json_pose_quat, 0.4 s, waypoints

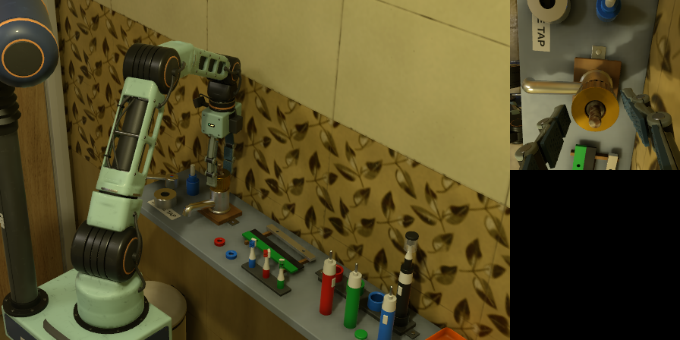R 534 202 124, -1 1 -100, 97 25 -1, 66. Base. Camera -740 -1078 1181, 64 58 -50, 69 -73 3
{"arm": {"position": [0.534, 0.202, 0.124], "rotation": [0.007, -0.613, -0.790, 0.001], "gripper": 0.066}, "base": [0.000, 0.000, 0.000]}

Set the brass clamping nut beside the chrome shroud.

{"arm": {"position": [0.533, 0.203, 0.124], "rotation": [0.004, -0.835, -0.550, 0.004], "gripper": 0.038}}
